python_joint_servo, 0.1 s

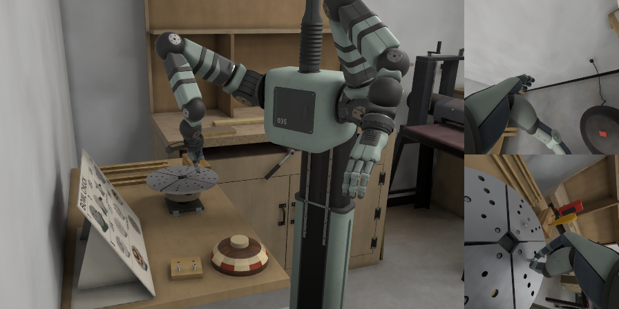R joints 129 33 21 140 65 -23 114, 214 -327 135, -19 13 -97, -63 -77 2, 1, tips 13 28 104, 13 47 106, 6 37 57, -8 35 51. L joints 159 -13 -51 131 -41 -3 -12, 416 351 319, -1 1 -100, -98 -18 0, 81, tips 13 31 88, 18 -110 90, 4 -111 90, -11 -111 88. Torso joints 819. Base. Camera 1191 690 654, -71 -63 -32, -66 75 1
right.servo_j([2.256, 0.581, 0.366, 2.441, 1.132, -0.395, 1.985])
right.gripper.move(0.001)
right.move_thumb(0.013, 0.028, 0.104)
right.move_index(0.013, 0.047, 0.106)
right.move_middle(0.006, 0.037, 0.057)
right.move_ring(-0.008, 0.035, 0.051)
left.servo_j([2.768, -0.228, -0.886, 2.294, -0.719, -0.059, -0.205])
left.gripper.move(0.081)
left.move_thumb(0.013, 0.031, 0.088)
left.move_index(0.018, -0.110, 0.090)
left.move_middle(0.004, -0.111, 0.090)
left.move_ring(-0.011, -0.111, 0.088)
torso.move(0.819)
base.move(0.000, 0.000, 0.000)

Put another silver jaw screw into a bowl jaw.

right.servo_j([2.252, 0.584, 0.362, 2.445, 1.130, -0.384, 1.988])
right.gripper.move(0.000)
right.move_thumb(0.013, 0.034, 0.103)
right.move_index(0.014, 0.040, 0.104)
right.move_ring(-0.008, 0.034, 0.052)
left.move_index(0.018, -0.111, 0.090)
left.move_middle(0.004, -0.110, 0.091)
